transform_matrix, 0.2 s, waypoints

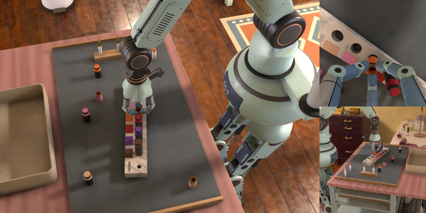R 445 45 82, -1 0 -100, 12 99 0, 14, tips 0 -15 146, 12 7 146, -14 7 146. Base. Camera 596 783 1073, -18 -58 -79, -96 27 2
matrix: -0.992 0.125 -0.008 0.445 0.125 0.992 0.001 0.045 0.009 0.000 -1.000 0.082; gripper: 0.014; thumb: 0.000 -0.015 0.146; index: 0.012 0.007 0.146; middle: -0.014 0.007 0.146
base: 0.000 0.000 0.000

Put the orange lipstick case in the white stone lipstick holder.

matrix: -0.992 0.125 -0.008 0.445 0.125 0.992 0.001 0.045 0.008 0.000 -1.000 0.077; gripper: 0.000; thumb: 0.000 -0.005 0.141; index: -0.001 0.000 0.139; middle: 0.000 -0.001 0.138
